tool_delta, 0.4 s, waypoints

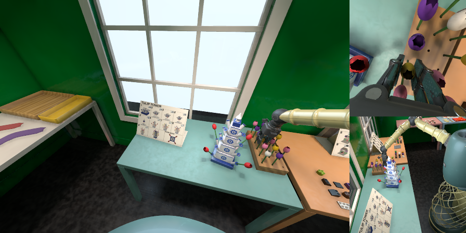R 603 649 568, 2 99 11, 97 1 -24, 28. Base. Camera 792, 0 61 79, 100 0 0

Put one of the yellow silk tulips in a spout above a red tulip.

R505498452500500500497 B500500500
